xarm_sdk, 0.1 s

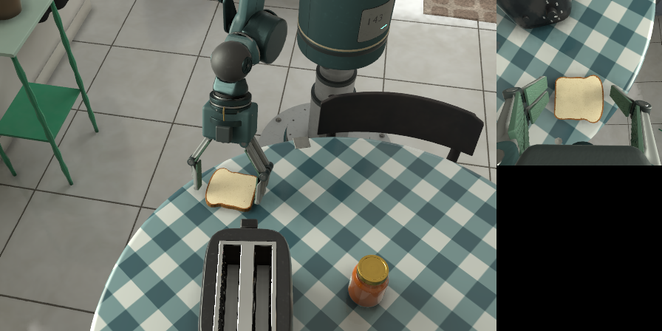R 400 -685 31, 31 -27 -91, -74 -67 -6, 138. Camera 1060 -1045 1081, -52 33 -79, 55 83 -2
arm.set_servo_cartesian([399.9, -684.6, 31.3, -176.3, -24.1, -49.7])
arm.set_gripper_position(715)

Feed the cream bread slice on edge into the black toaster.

arm.set_servo_cartesian([401.5, -685.8, 27.3, -176.4, -24.1, -49.8])
arm.set_gripper_position(559)
